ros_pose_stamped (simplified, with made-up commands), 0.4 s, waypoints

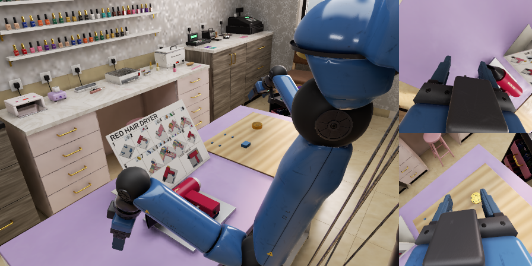R 639 -598 210, 63 -37 -69, -52 -85 -1, 68. L 511 355 136, 40 -1 -92, 49 -84 22, 67. Base. Camera -31 661 730, 57 -68 -46, -78 -63 -4
right_pose: {position: {x: 0.6390, y: -0.5976, z: 0.2098}, orientation: {x: 0.883, y: -0.250, z: 0.384, w: 0.101}}
right_gripper: {position: 0.0677}
left_pose: {position: {x: 0.5111, y: 0.3554, z: 0.1365}, orientation: {x: 0.940, y: 0.272, z: 0.195, w: 0.060}}
left_gripper: {position: 0.0667}
base: {forward: 0.0000, left: 0.0000, turn_left: 0.000}

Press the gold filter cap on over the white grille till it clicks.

right_pose: {position: {x: 0.6495, y: -0.6397, z: 0.1211}, orientation: {x: 0.881, y: -0.275, z: 0.367, w: 0.113}}
left_pose: {position: {x: 0.5017, y: 0.3847, z: 0.1226}, orientation: {x: 0.949, y: 0.186, z: 0.251, w: -0.047}}
